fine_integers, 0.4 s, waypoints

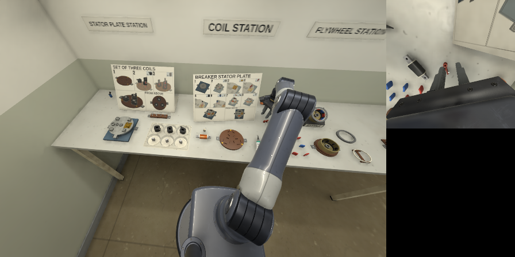R 649 -257 909, 0 0 -100, 88 47 0, 28. Base. Head 6 53. Camera 16 160 1531, 60 6 -80, 10 -100 0
64897,-25673,90936,-16117,-26927,-54,2774,0,0,0,982,9184

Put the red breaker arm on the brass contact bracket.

63390,-26895,87496,-16887,-26419,-43,2774,3,-13,0,968,9181
